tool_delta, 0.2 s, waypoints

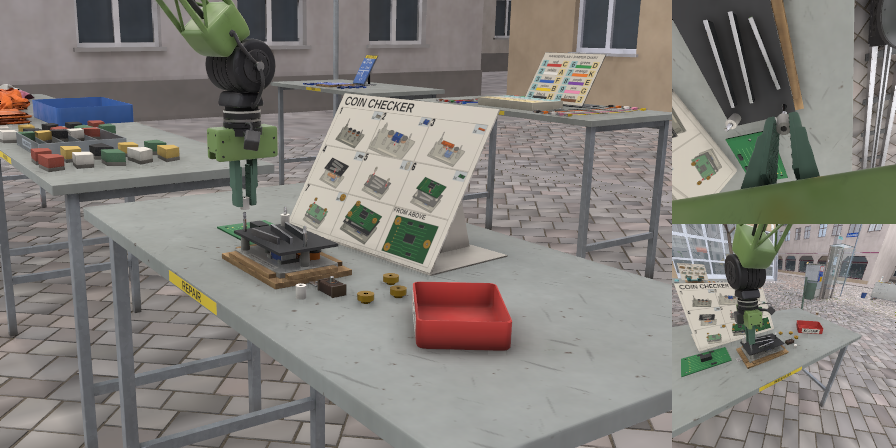R -157 300 1338, 0 100 0, -84 0 -54, 15. Base. Camera 1245, 0 24 97, 100 0 0

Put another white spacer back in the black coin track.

R500500516500500500493 B500500500
